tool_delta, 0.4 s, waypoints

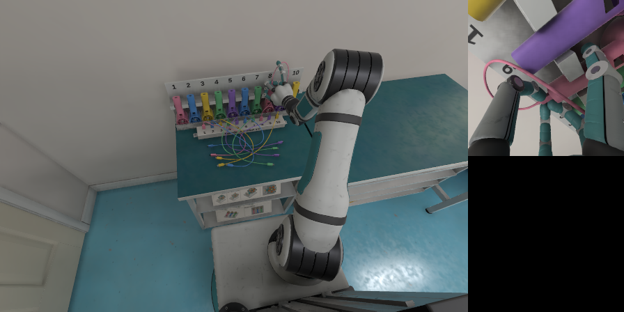R 174 570 808, -38 6 92, -92 0 -38, 10, tips 0 -13 132, 89 -29 145, 5 11 132, -9 10 132, -88 -28 145. Base. Head -10 56. Camera 756, 0 83 56, 100 0 0

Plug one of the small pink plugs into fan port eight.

R498501498500501500499t500499500i500500500m500500500r500500500l500500500 B500500500
